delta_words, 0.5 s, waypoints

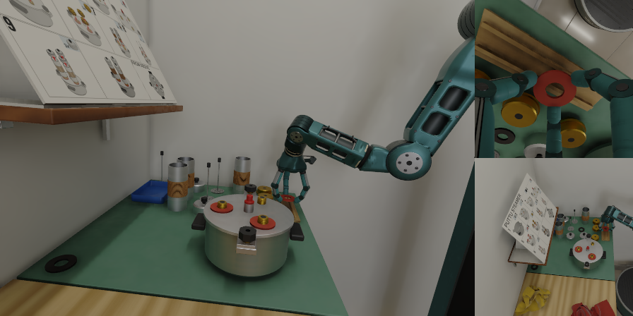R 189 293 759, 0 100 0, -3 0 -100, 45, tips 0 -31 152, 27 16 152, -26 15 152. Base. Camera 341, 2 22 97, 100 -7 0

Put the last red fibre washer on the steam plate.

R left 65 up 97 near 144 ccw 33 tipright 1 close 14t500506498i491495497m508495497 B500500500
